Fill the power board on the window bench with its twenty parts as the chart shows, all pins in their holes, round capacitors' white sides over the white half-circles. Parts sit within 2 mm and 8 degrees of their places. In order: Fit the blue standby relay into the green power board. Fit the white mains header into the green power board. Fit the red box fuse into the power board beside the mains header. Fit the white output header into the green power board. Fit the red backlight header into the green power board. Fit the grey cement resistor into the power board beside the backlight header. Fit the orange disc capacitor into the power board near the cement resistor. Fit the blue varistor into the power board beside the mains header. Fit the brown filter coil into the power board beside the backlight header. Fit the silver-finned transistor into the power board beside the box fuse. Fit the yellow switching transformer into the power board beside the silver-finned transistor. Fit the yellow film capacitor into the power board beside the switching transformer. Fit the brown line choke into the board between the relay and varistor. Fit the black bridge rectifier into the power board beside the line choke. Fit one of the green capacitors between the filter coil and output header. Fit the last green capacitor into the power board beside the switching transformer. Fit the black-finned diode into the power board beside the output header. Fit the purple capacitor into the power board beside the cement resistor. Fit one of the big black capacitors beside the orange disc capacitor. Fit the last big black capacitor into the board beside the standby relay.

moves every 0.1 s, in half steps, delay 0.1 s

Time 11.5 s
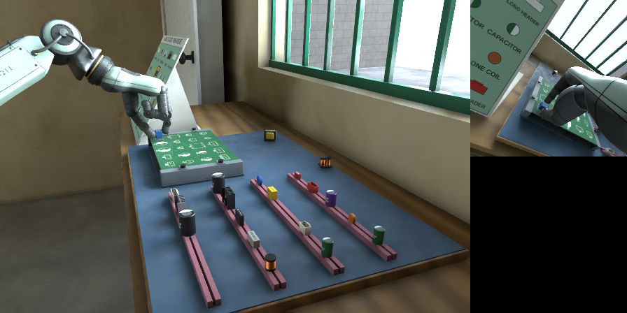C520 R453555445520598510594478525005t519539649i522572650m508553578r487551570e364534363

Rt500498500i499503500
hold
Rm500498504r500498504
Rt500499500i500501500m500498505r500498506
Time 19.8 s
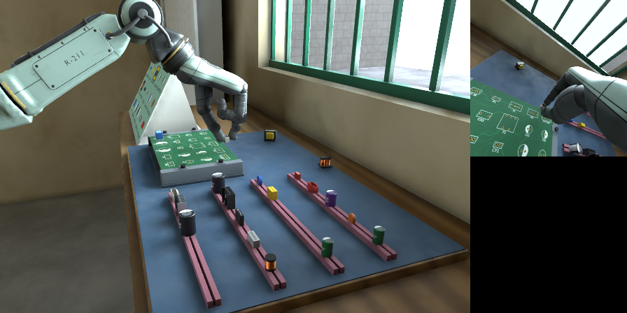C520 R491551425510599505598489517000t519543648i522568650m508553578r487550569e387529374

R460502593502500500500
R463500590
R466504580
R473508565502500500500
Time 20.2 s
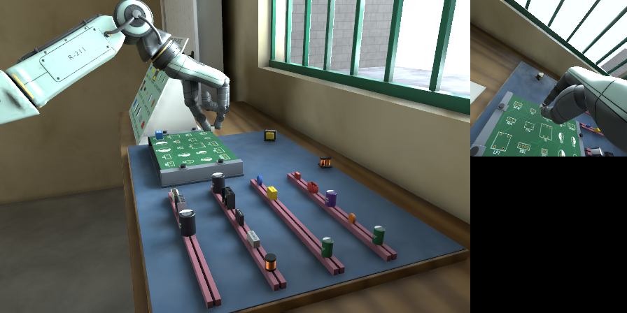C520 R483551446510599505598489517000t519543648i522568650m508553578r487550569e387527381

R482514542
R491516523
R495512509
hold
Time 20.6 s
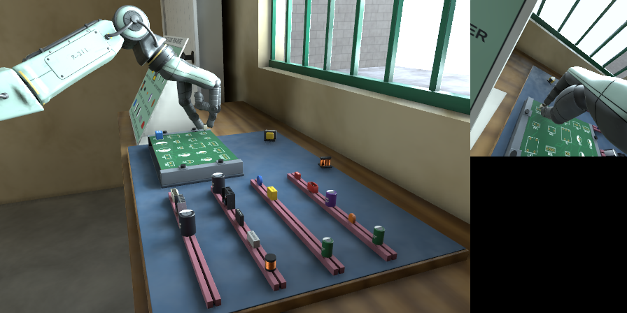C520 R479554454510599506598489516000t519543648i522568650m508553578r487550569e386527383

hold
R500498500500500498500
Rt502507498i501494498
R500500500
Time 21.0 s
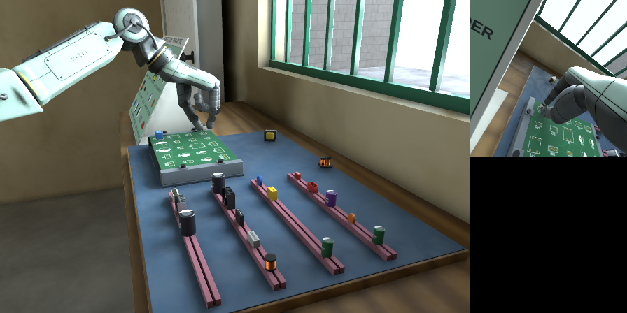C520 R479554454511599506598488516000t519543648i522568650m508553578r487550569e386527383

hold
R502502498
R502504498
R500506498
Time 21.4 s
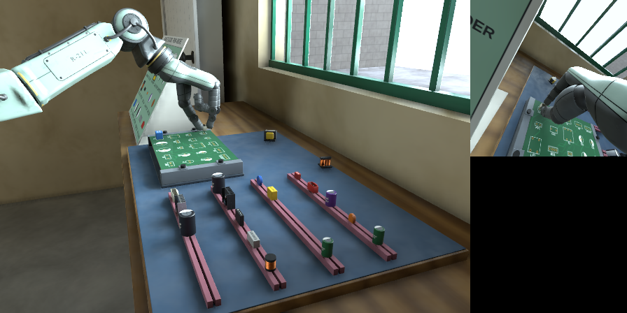C520 R479555454511599506598488516000t520543648i522568650m508553578r487550569e386527383

R500508498
hold
Rt501506499
hold
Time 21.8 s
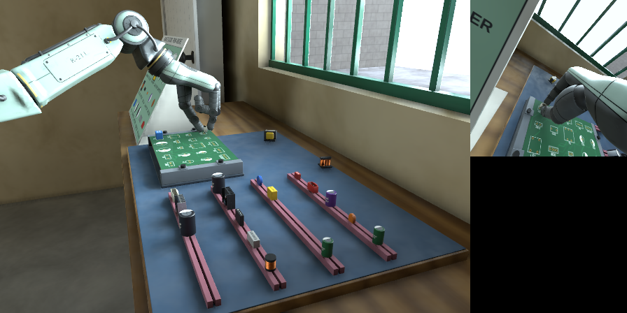C520 R479555454511599506598488516000t520543648i522568650m508553578r487550569e385527383

R500504500
hold
R500502500
R500498500
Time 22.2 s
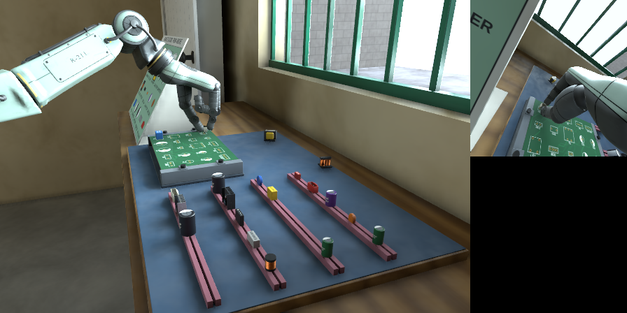C520 R479555454511599506598488516000t520543649i522568650m508553578r487550569e386527383

R500498498
R498500498i501495498
R498504500t501504499i501496499m500500501r500500501
R498506500m500500502r500500502
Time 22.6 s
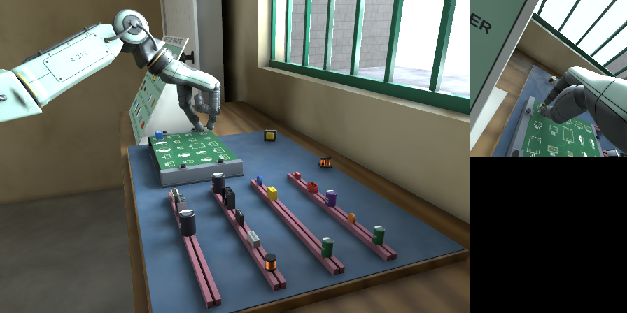C520 R479555454511599506598488516000t520543649i522568650m508553578r487550569e385527383

R500506500i500496499m500500503r500499503
hold
hold
Rt501505499i501495499
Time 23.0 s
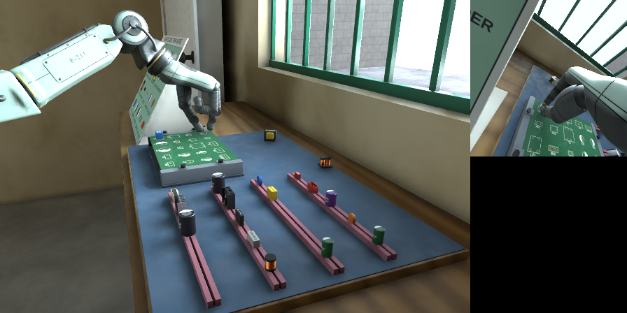C520 R479555454511599506598488516000t520543649i522568650m508553581r487549572e385527383

Rt501506498i501494498r500501499
R500502500t501507498i501493498m500500499
R500498500m500500498r500501498
R502498500497500506500
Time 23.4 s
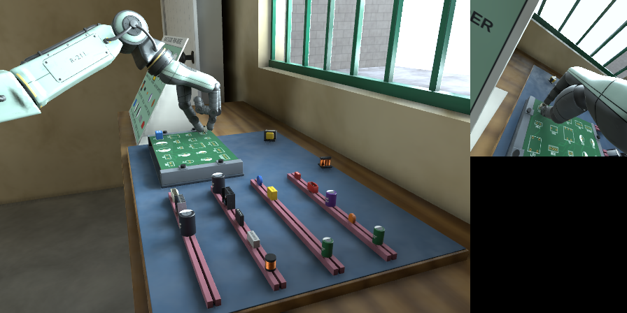C520 R479555454511599506598488516000t520543649i522568650m508553581r487550571e385527383

R502500500497500508500t501504499i501495499
R500502500i501496499m500500501r500500501
R498506500t500504499m500500502r500499502
hold
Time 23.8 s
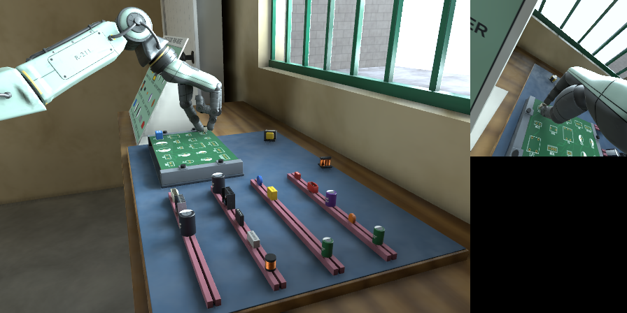C520 R479555454508600505598491517000t520543649i522568651m508553580r487551571e387526384

R500506500
hold
Rt501505499i501494498
Ri501493498
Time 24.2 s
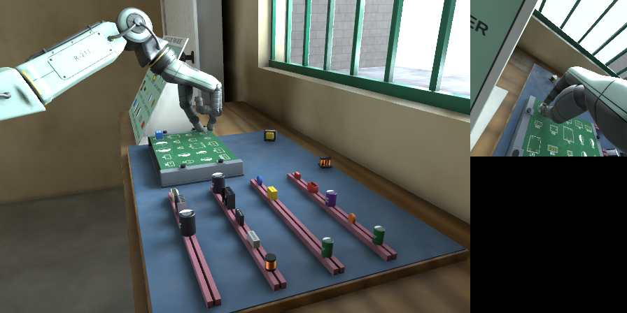C520 R479555454508600505598491517000t520543649i522568651m508553581r487550572e387526384

R500502500t501506498m500500498r500501499
R500498500t501507498r500501498
R500498500498496502500m500500498
R500500500500494500500m500500498r500500498
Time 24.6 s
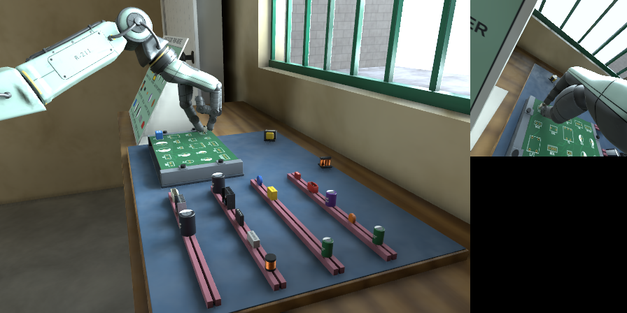C520 R479555454508600505598492517000t520543649i522568651m508553579r487551571e387526384

R500504500500496500500
R498506500500498500500
hold
R500506500
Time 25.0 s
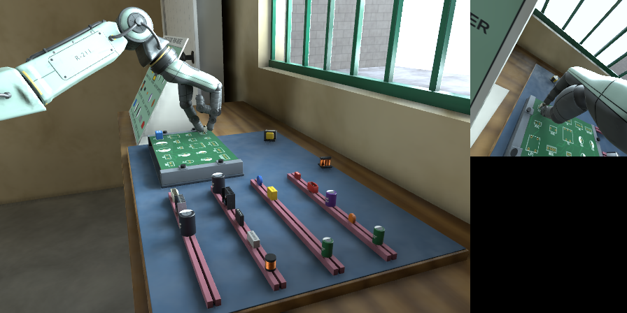C520 R479555454508600505598492520000t520543649i522568651m508553578r487550569e387526384

hold
hold
R500502500
R500498500
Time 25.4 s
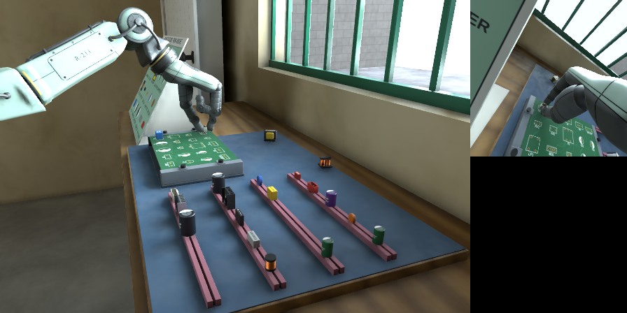C520 R479555454508600505598492520000t520543649i522568651m508553578r487550569e387526384

hold
hold
R498504500
R498506500
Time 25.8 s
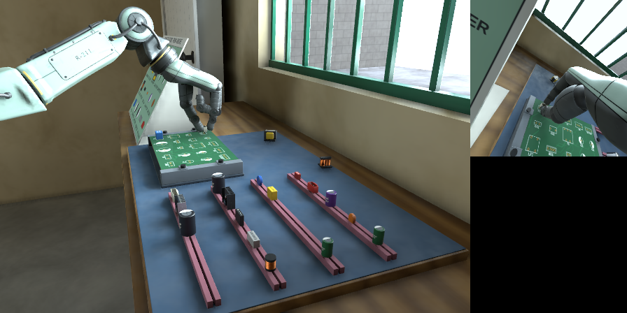C520 R479555454507600505598492520000t520543649i522568651m508553578r487550569e387526384

R500506500
hold
hold
hold
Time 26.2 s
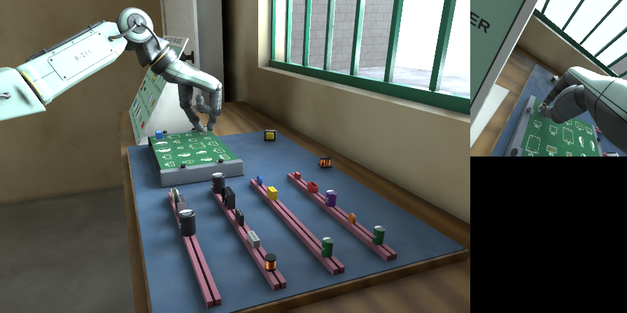C520 R479555454508600505598492520000t520543649i522568651m508553578r487550569e387526384

R500502500
R500498500
hold
R500500500
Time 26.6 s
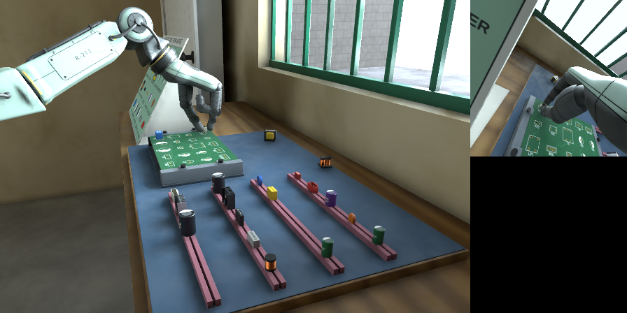C520 R479555454507600505598492520000t520543649i522568651m508553578r487550569e387526384

R498504500
R498506500
R500506498
Rt501505499
